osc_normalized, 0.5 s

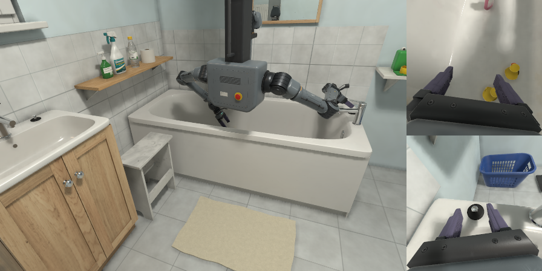R 651 -579 621, 41 -71 -58, -86 -50 0, 56. L 379 292 370, 19 -52 -83, -97 -22 -9, 94. Base. Camera -1205 -614 1309, 70 52 -50, 57 -82 -5

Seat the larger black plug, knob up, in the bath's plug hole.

[0.094, -0.138, -0.194, -0.009, -0.007, -0.015, 0.11, 0.000, 0.000, 0.000, 0.000, 0.000, 0.000, -1.00, 0.000, 0.000, 0.000]
